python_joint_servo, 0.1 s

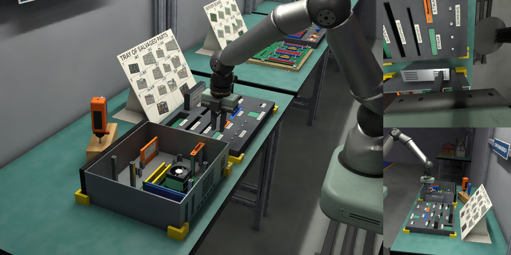R joints -42 31 -43 112 28 48 76, 503 68 127, 0 0 -100, -100 2 0, 18. Torso joints 501. Base. Camera 92 1221 800, 35 -80 -49, -91 -42 3
arm.servo_j([-0.740, 0.534, -0.748, 1.950, 0.486, 0.845, 1.319])
arm.gripper.move(0.018)
torso.move(0.501)
base.move(0.000, 0.000, 0.000)

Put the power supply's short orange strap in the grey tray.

arm.servo_j([-0.808, 0.554, -0.743, 1.858, 0.473, 0.914, 1.432])
